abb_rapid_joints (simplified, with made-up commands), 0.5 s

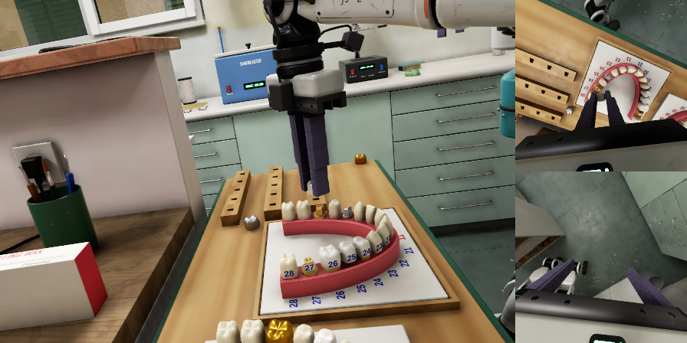R joints 148 61 -128 98 -63 102 -150, 407 -375 261, 0 0 -100, 0 -100 0, 128. L joints 89 112 -80 114 94 -98 -105, 248 544 110, 0 0 -100, -96 29 0, 21. Torso joints 354. Base. Camera -113 957 322, 72 -62 -31, -68 -72 -16
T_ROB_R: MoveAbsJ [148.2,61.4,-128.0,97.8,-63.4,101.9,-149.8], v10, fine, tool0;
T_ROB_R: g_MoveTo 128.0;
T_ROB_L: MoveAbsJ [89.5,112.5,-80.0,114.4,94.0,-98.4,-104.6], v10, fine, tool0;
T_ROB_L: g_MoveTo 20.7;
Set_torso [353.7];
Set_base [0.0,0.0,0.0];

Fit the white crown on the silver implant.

T_ROB_L: MoveAbsJ [91.3,118.7,-80.4,122.7,95.5,-99.3,-154.5], v100, fine, tool0;
T_ROB_L: g_MoveTo 9.3;
